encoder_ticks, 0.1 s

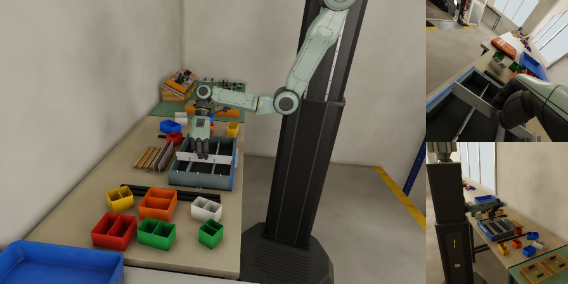R joints 81 11 84 35 -97 -89, 256 -403 95, -4 1 -100, 98 22 -4, 0, tips 19 48 148, 31 64 150, 8 64 150, -14 51 67. Torso joints 832. Base. Camera 1214 -26 653, -85 -30 -43, -35 94 4
2971,2171,3009,2444,942,1031,0,19,48,148,31,64,150,8,64,150,-14,51,67,832,0,0,2048

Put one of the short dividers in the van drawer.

2972,2166,3009,2444,949,1026,0,21,62,143,29,55,147,7,58,147,-13,51,67,832,0,0,2048
